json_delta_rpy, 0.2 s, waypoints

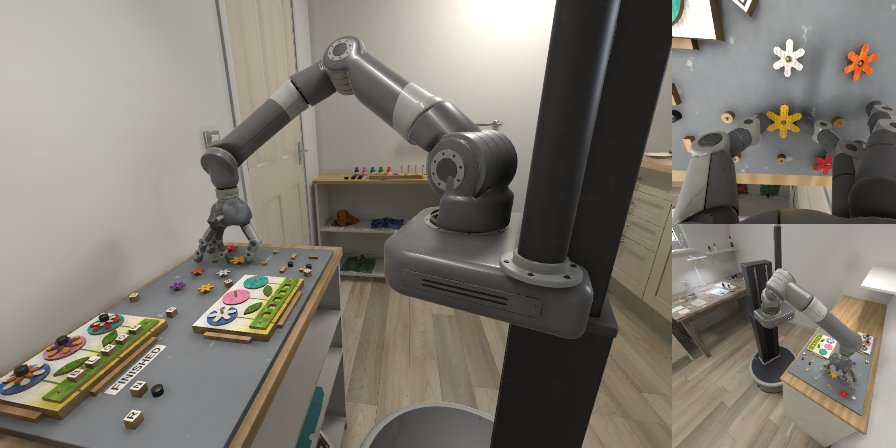R 656 66 38, 0 -1 -100, 94 34 0, 37, tips 0 -32 176, 30 110 168, 0 29 178, -30 111 167. Base. Camera -38 593 401, 52 -79 -32, -84 -54 -5

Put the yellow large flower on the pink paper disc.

{"arm": {"position": {"x": -0.4, "y": 0.5, "z": 0.5}, "rotation": {"roll": 0.5, "pitch": 0.0, "yaw": 0.0}, "grip": 0.15, "thumb": {"thumb_x": 0.0, "thumb_y": 2.5, "thumb_z": -0.3}, "index": {"index_x": 0.0, "index_y": -0.4, "index_z": 0.3}, "middle": {"middle_x": 0.0, "middle_y": -4.0, "middle_z": -1.0}, "ring": {"ring_x": 0.0, "ring_y": 0.2, "ring_z": -0.2}}, "base": {"forward": 0.1, "left": 0.0, "turn_left": 0.0}}
